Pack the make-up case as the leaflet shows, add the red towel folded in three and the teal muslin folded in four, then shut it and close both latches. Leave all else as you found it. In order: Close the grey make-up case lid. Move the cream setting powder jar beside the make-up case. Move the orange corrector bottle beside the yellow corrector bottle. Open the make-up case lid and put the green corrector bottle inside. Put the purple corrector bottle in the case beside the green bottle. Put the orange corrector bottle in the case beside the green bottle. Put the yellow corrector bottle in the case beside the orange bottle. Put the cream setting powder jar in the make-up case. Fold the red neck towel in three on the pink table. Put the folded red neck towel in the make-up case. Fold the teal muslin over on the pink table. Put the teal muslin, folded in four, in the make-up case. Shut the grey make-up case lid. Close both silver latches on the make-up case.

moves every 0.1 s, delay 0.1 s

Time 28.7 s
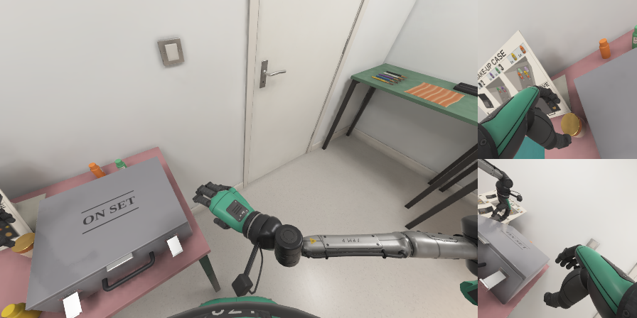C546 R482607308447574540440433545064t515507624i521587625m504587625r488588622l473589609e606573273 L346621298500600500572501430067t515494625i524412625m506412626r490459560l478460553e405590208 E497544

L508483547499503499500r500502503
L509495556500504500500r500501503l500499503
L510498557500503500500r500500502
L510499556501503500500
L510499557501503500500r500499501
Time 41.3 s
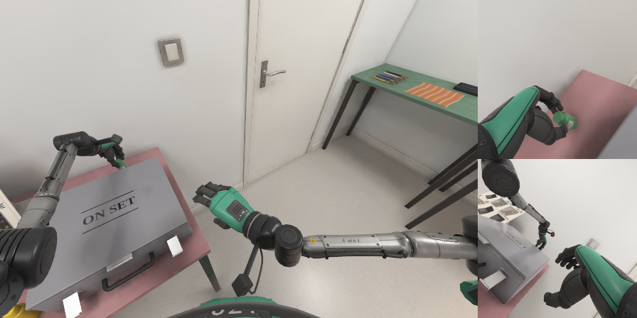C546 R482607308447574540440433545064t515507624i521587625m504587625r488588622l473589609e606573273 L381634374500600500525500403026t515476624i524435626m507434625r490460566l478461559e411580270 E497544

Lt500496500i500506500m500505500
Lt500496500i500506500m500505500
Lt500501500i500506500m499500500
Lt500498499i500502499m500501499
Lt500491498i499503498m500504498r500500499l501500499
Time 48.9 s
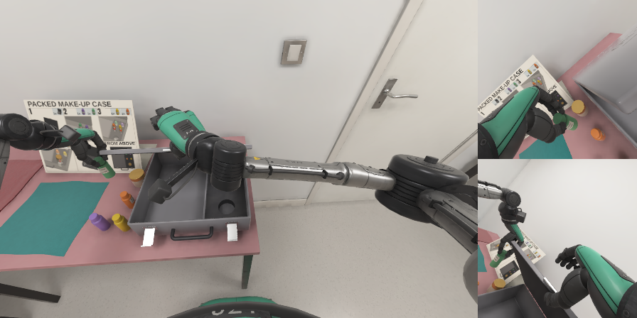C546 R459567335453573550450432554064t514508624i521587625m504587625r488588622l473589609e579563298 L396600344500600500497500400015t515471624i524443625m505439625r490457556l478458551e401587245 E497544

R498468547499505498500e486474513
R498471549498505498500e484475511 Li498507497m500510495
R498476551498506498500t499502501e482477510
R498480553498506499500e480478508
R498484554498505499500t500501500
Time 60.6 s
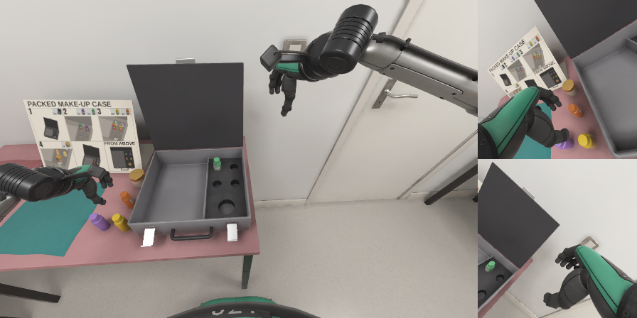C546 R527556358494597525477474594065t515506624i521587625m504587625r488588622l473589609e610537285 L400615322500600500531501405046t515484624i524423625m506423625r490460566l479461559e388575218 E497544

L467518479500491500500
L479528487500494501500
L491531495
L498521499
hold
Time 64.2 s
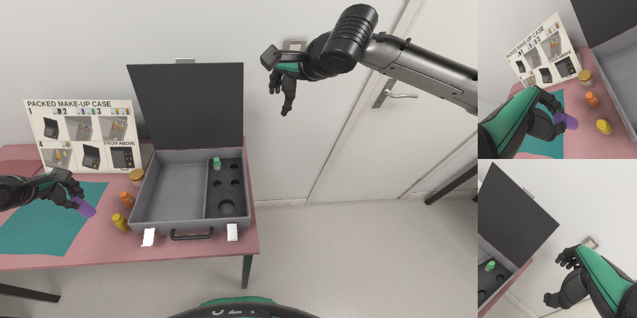C546 R527556358494597525477474594065t515506624i521587625m504587625r488588622l473589609e610537286 L390608315500600501540501408015t516470625i524441626m505439625r490458557l478460552e390574208 E497544

L542486524500509500500t501482494l500499499
L548495527500509500500
L549500527500509500500
L548500526500510499500e505508540
L548500527501510499500
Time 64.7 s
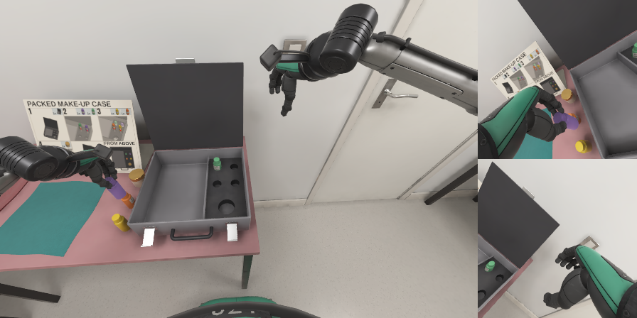C546 R527556358494597525477474594065t515506624i521587625m504587625r488588622l473589609e610537285 L413603328499600499525500403015t516470624i524441625m505439626r489458556l478458551e383568226 E497544

L549500528501510499500
L550500527501510499500
L550499527500510499500
L549499527500510500500
L548499527501510500500t500483494m500511495r500499500
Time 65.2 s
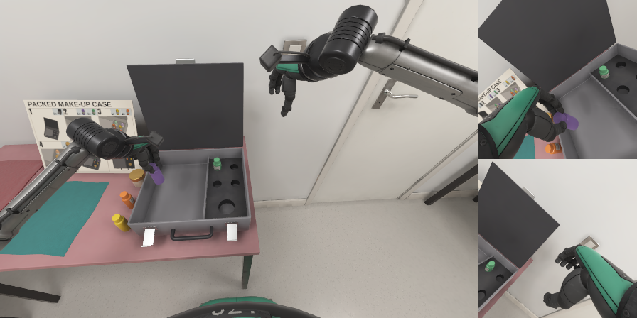C546 R527556358494597525477474594065t515506624i521587625m504587625r488588622l473589609e610537285 L439603343500600499507499400015t516470624i524441625m505439626r489458556l478458551e394579248 E497544

L549499527501510499500
L549499527501510499500
L548499527501510500500
L548500527501510500500
L549500527500510499500
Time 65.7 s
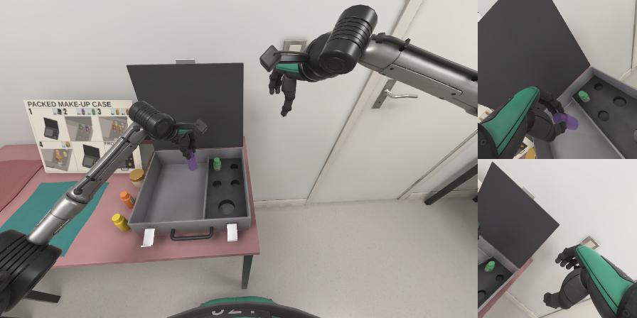C546 R527556358494597525477474594065t515506624i521587625m504587625r488588622l473589609e610537285 L464603358499600500488500401015t516470624i524441625m505439625r490457556l478458551e411582268 E497544

L549500527500510499500
L548499527501510499500
L547501527501509499500
L542509524501508499500
L535518519501507499500
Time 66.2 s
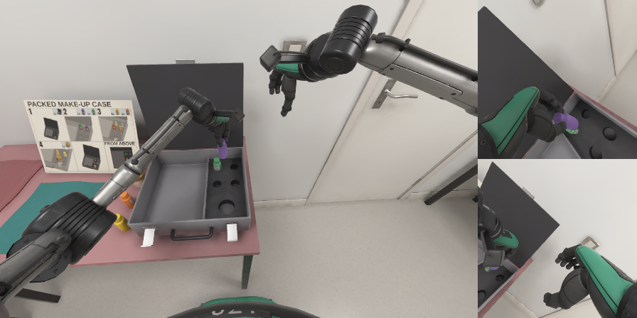C546 R527556358494597525477474594065t515506624i521587625m504587625r488588622l473589609e610537285 L490604372500600499470499404015t516470624i524441625m505439625r490457556l478458551e431578283 E497544

L521528511501504499500
L508534505
L500539501500500499500
L499535500
L499522499
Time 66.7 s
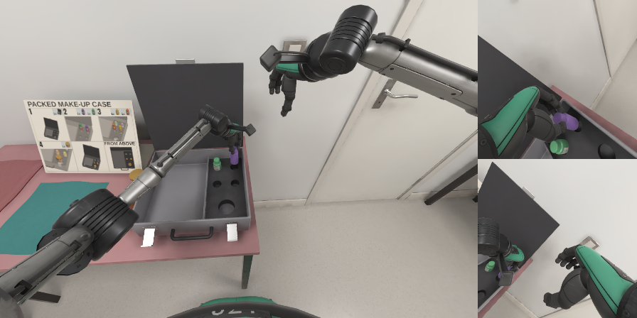C546 R527556358494597525477474594065t515506624i521587625m504587625r488588622l473589609e610537285 L498620377500600499465499406015t516470624i524441625m505439625r490457556l478458551e441578285 E497544

L500508500
Lt499483495i499507498
hold
hold
L499502499502500501500
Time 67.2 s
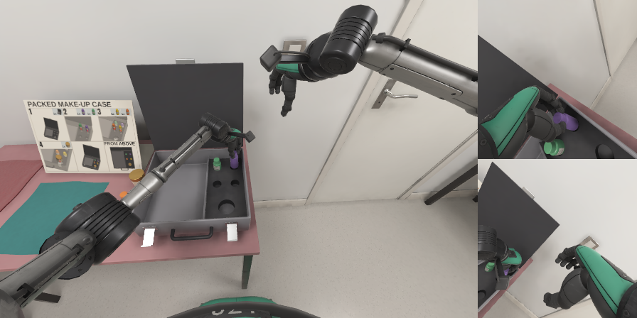C546 R527556358494597525477474594065t515506624i521587625m504587625r488588622l473589609e610537285 L498623377500600500465500406015t515470624i524441625m506439625r490457556l478458551e441580284 E497544

L499504499
L499505500502500501500
L499505500
L499505500
L500505500
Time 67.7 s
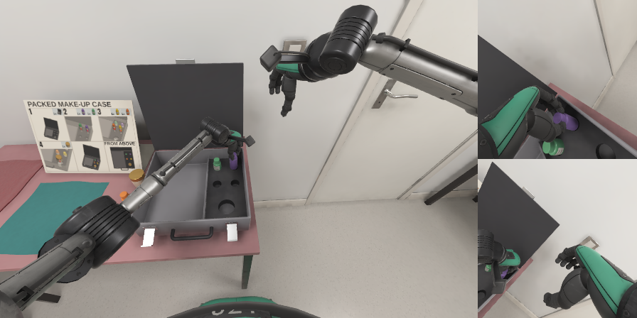C546 R527556358494597525477474594065t515506624i521587625m504587625r488588622l473589609e610537285 L497626377499600502465502406015t515470624i524441625m506439625r490457556l478458551e441581283 E497544

L501505500
L500506500
L500506500
L500506499
L500505500
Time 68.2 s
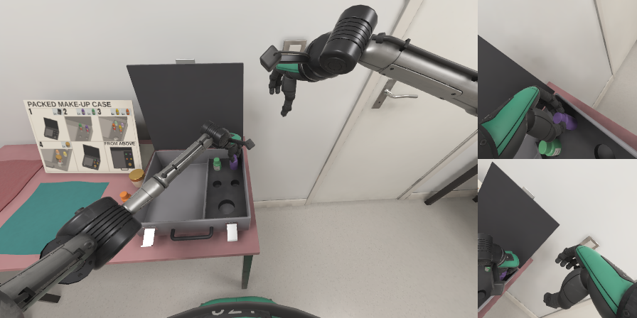C546 R527556358494597525477474594065t515506624i521587625m504587625r488588622l473589609e610537285 L497629377499600502465502406015t515470624i524441625m506439625r490457556l478458551e442581283 E497544

L499505500
L500505500
L500506500t500483495m500512494
L500505500
L500505500
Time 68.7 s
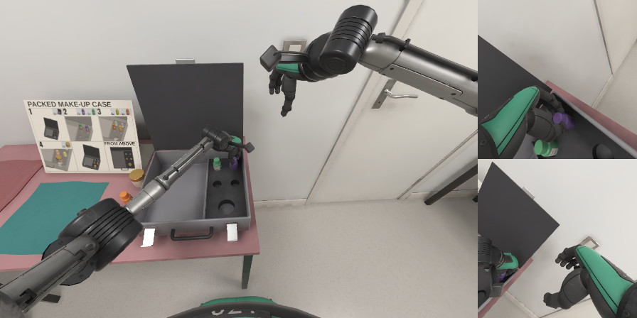C546 R527556358494597525477474594065t515506624i521587625m504587625r488588622l473589609e610537285 L497632377499600502465502406015t515470624i524442625m506439625r490457556l478458551e442582282 E497544

L499506500
L500499500
hold
L500500501
hold
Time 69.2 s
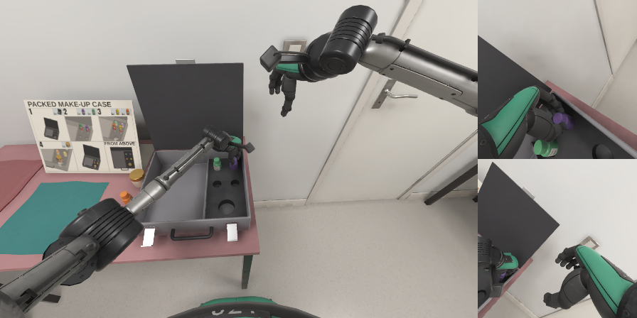C546 R527556358494597525477474594065t515506624i521587625m504587625r488588622l473589609e610537285 L497632377499600502465502406015t515471624i524442625m506439625r490457556l478458551e442582282 E497544

hold
hold
L499500500t500487496i499504498m500508496
L499499500t500495499i500501499m500503499
Lt500501500i500499500m500499500
Lt500501500i500499500m500499500
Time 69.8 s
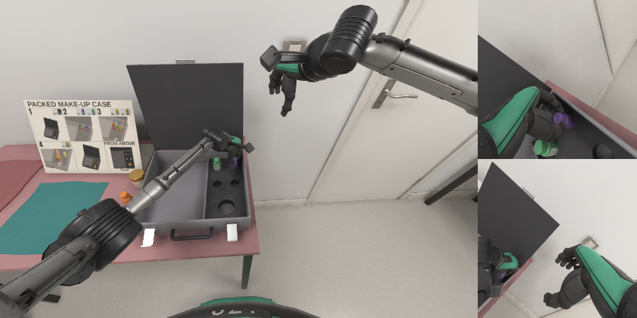C546 R527556358494597525477474594065t515506624i521587625m504587625r488588622l473589609e610537285 L497632377499600502465502406017t515471625i524441625m506439625r490457556l478458551e442582282 E497544

L500497500t500502500i500498500m500498500
L500492499t500502500i500498500m500498500
L499474499t500505500i500493500m500495500r500501501l500501501
L494458497500499500500t500510500i500487500m500489500r500500503
L480459491500496500500t500510500i500485500m500488500r500502506l501502505
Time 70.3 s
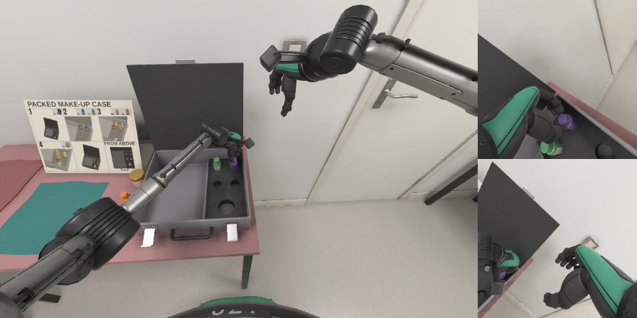C546 R527556358494597525477474594065t515506624i521587625m504587625r488588622l473589609e610537285 L497625377499600503465502406026t515476625i524436625m506434625r490457556l478459551e441581282 E497544

L465473483500494500500m500491500r500501504l501501504
L453488479499492500500t500503500r500502506l501502504
L449496477499491500500r500501505l501500505
L448500477499491500500r500501503
L449501477499491500500r500500502
